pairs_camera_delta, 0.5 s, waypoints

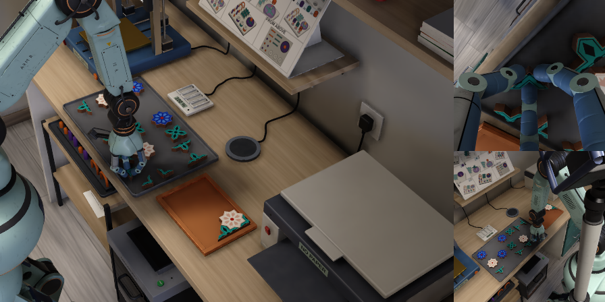R -273 52 1908, -3 73 68, 65 -51 57, 11, tips 0 -14 147, 12 7 147, -12 7 147. Base. Camera 1372, 3 -73 -68

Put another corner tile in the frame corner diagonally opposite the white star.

position x=+1 y=-16 z=-15 grip=-11 thumb thumb_x=+0 thumb_y=+4 thumb_z=-2 index index_x=-5 index_y=-3 index_z=-3 middle middle_x=+6 middle_y=-4 middle_z=-3 | base forward=+0 left=+0 turn_left=+0.0
